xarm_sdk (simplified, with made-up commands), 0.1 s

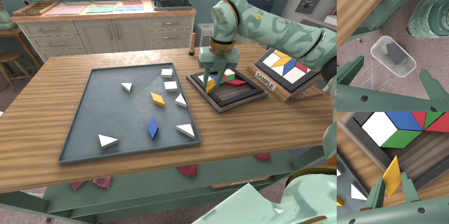R 456 -367 1000, -1 0 -100, -53 -85 1, 32. L 300 317 1082, 1 0 -100, -97 -26 -1, 110. Base. Head -28 48. Camera 161 -37 1310, 59 -31 -74, -47 -88 0
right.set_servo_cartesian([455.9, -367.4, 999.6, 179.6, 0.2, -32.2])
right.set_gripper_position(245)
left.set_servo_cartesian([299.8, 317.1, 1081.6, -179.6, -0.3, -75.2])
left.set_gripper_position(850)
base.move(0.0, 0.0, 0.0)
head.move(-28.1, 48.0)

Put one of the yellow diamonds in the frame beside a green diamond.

right.set_servo_cartesian([457.8, -410.4, 990.6, 179.5, -0.3, -44.6])
right.set_gripper_position(1)
left.set_servo_cartesian([299.8, 317.2, 1081.5, -179.6, -0.3, -75.2])
